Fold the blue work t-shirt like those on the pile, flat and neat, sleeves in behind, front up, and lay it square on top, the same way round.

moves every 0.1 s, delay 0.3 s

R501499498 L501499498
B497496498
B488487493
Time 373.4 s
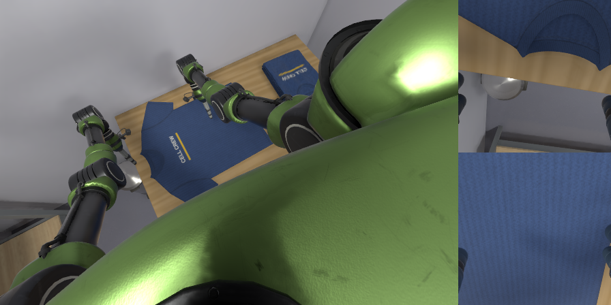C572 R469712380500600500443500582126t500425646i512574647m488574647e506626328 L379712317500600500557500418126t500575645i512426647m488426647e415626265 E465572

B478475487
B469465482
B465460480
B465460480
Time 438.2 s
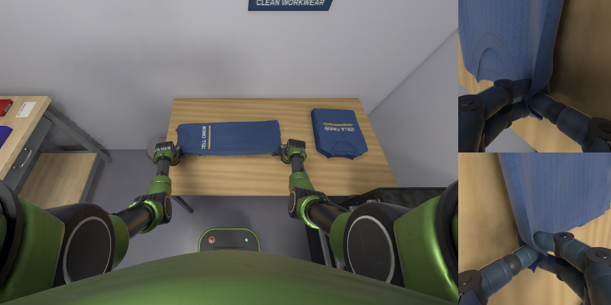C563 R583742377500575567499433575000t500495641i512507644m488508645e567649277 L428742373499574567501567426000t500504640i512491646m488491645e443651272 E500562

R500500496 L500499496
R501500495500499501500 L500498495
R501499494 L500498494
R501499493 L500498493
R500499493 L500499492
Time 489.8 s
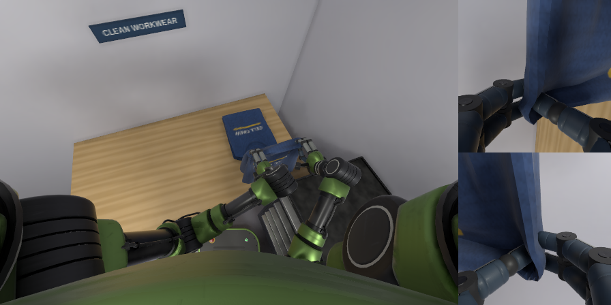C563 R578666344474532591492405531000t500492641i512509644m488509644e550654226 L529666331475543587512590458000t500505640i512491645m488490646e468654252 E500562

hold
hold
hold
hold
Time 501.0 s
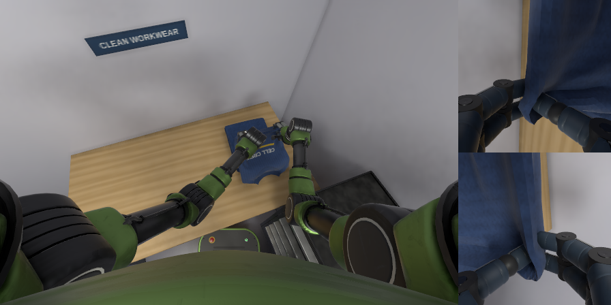C563 R568704389477561576482421559000t500492641i512509644m488509644e564651272 L520703375478561576518579441000t500505640i512491645m488490646e476645275 E500562

R504499478 L503499478 B517504499
R503499478 L504499478 B517504499
R503499479 L503499478 B517504499
R503499479 L503499478 B517504500
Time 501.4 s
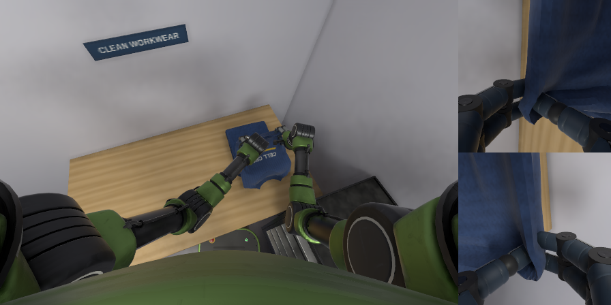C563 R570704382477561576482421559000t500492641i512509644m488509644e564653265 L522704368477561575518579441000t500505640i512491645m488490646e475648270 E500562

R504499480 L503499479 B517504499
R503499480 L503500480 B516504499
R503499481 L504499480 B516504499
R503499481 L503499481 B515504500
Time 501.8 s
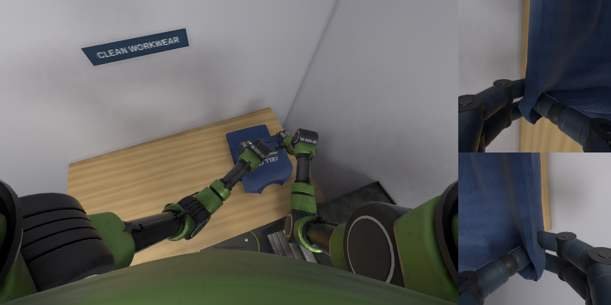C563 R571704375477561576482421559000t500492641i512509644m488509644e563655259 L523703361477561575518579441000t500505640i512491645m488490646e473650266 E500562

R503499482500499500500 L503499481 B515504500
R503499482 L503499482 B514504500
R503499483 L502499483 B513503499
R502499484 L502500484 B512503499
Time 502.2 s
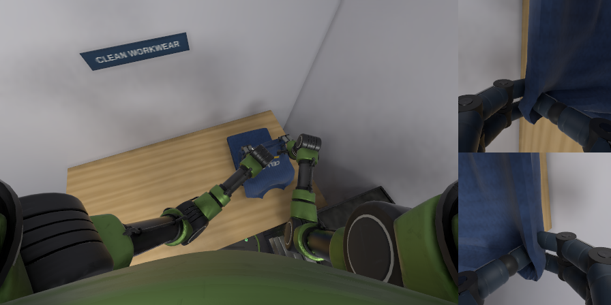C563 R573704369477561575482421559000t500492641i512509644m488509644e562656253 L525704354477561575518579441000t500505640i512491645m488490646e472651262 E500562

R502499485 L502499484 B512503500
R502499485 L502499485 B511503500
R502499487 L501500487500499500500 B510502500
R502499488 L501500488 B509502499
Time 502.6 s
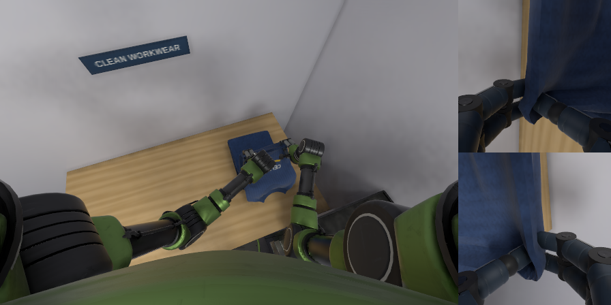C563 R574704364476561575481421559000t500492641i512509644m488509644e562656248 L526704349477561575518579441000t500505640i512491645m488490646e471652260 E500562

R501499489 L501499489 B508502500
R501499490 L501499490 B507502500
R501498492 L501499492 B506501500
R500499493 L501499493 B505501499
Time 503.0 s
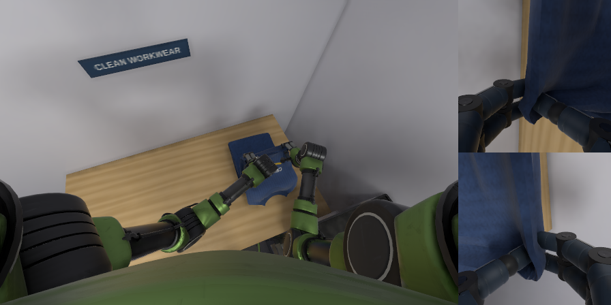C563 R575704360476561575481421559000t500492641i512509644m488509644e561656245 L527704345476561575518579441000t500505640i512491645m488490646e470652258 E500562

R500499494 L501499495 B504501500
L500499495
R500499497 B501500500
hold
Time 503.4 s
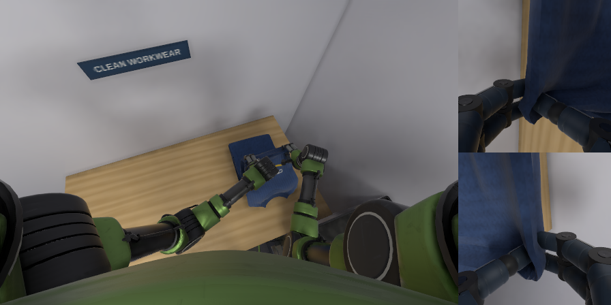C563 R575704357476561575481421559000t500492641i512509644m488509644e560656243 L528704342476561575519579441000t500505640i512491645m488490646e470653257 E500562

hold
hold
hold
hold
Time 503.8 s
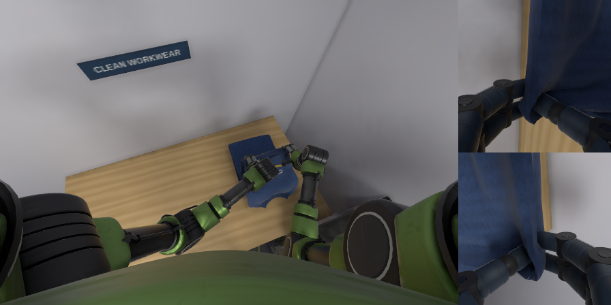C563 R576704356476561575481421559000t500492641i512509644m488509644e560656242 L528704341476561575519579441000t500505640i512491645m488490646e469653257 E500562

L499499499
Re500503500 Le500503500
R499498498e500507501 Le500507500
Re500512501 Le500512500
Re500515501 L499498499e500515500
Re501519502 Le501518501
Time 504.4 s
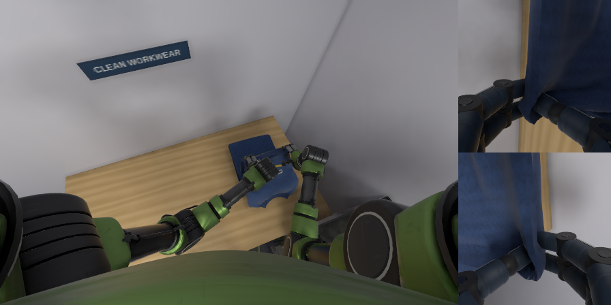C563 R576704357476561575481421559000t500492641i512509644m488509644e560656242 L528703341476561575519579441000t500505640i512491645m488490646e469653257 E500562

R499498500e501522503 Le501521501
Re501524504 Le502524501
Re501526504 Le502525502
Re502526505 Le503525502
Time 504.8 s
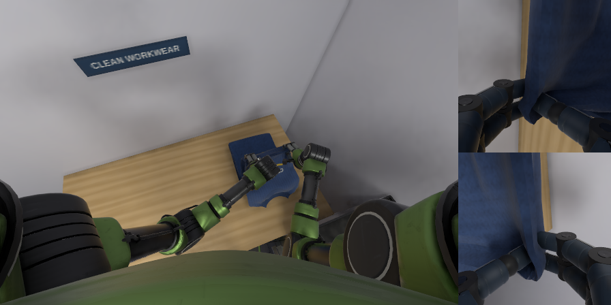C563 R576700356476561575481421559000t500492641i512509644m488509644e559657242 L528699342476561575519579441000t500505640i512491645m488490646e469654257 E500562

Re502526505 L499499499e503525503
R499499499e502525506 Le504524503
Re502524506 Le504522503
Re502521506 Le504520503
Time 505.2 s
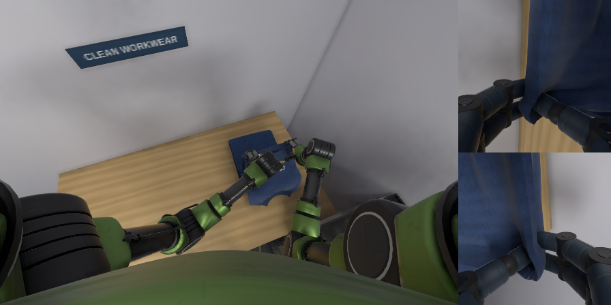C563 R575690357476561575481421559000t500492641i512509644m488509644e560656243 L528690341476562575519579441000t500505640i512491645m488490646e470653257 E500562

R499500499e502518506 L499500499e503517503
Re502515505 Le503514502
hold
L499500499
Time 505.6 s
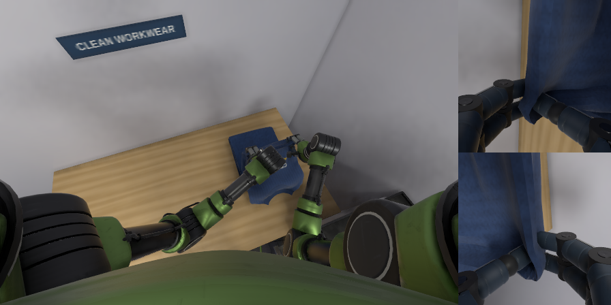C563 R575682356476562575481421559000t500492641i512509644m488509644e560656245 L528682341476562575519579441000t500505640i512491645m488490646e471652258 E500562

hold
hold
hold
hold
